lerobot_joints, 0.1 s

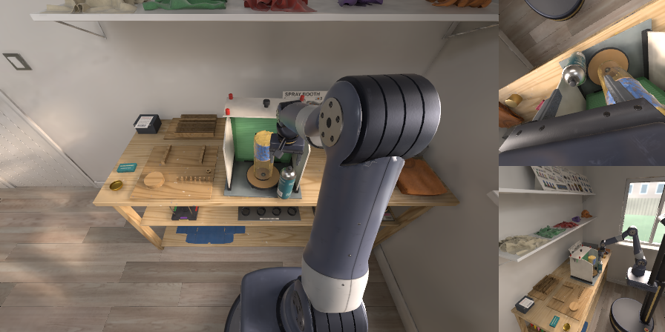R joints -5 29 88 -6 57 18, 517 20 250, 11 -8 -99, 18 98 -6, 85. Torso joints 583. Base. Head 0 49. Camera 19 154 786, 66 0 -75, 0 -100 0
{"j1.pos": -4.8, "j2.pos": 28.7, "j3.pos": 88.3, "j4.pos": -5.8, "j5.pos": 57.4, "j6.pos": 17.9, "grip.pos": 77, "t1.pos": 582.7, "forward.pos": 0.0, "left.pos": 0.0, "turn_left.pos": 0.0, "pan.pos": 0.1, "tilt.pos": 48.7}

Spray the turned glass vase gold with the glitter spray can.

{"j1.pos": -4.8, "j2.pos": 29.5, "j3.pos": 89.4, "j4.pos": -7.2, "j5.pos": 54.8, "j6.pos": 27.5, "grip.pos": 77, "t1.pos": 582.7, "forward.pos": 0.0, "left.pos": -0.1, "turn_left.pos": 0.0, "pan.pos": 0.1, "tilt.pos": 48.7}
